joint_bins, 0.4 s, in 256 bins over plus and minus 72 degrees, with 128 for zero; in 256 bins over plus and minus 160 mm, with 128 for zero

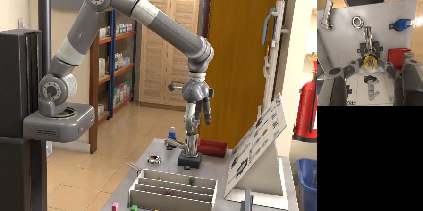R joints 1 20 -5 100 -17 70 -103, 589 -44 141, 1 0 -100, 23 97 0, 36, tips 0 -30 175, 30 102 174, 0 29 178, -30 102 174. Torso joints 723. Camera 648 -1448 604, -13 95 -27, 99 15 6

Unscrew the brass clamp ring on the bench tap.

140 128 142 128 122 129 52 37 128 118 130 128 123 131 128 142 133 128 123 131 128
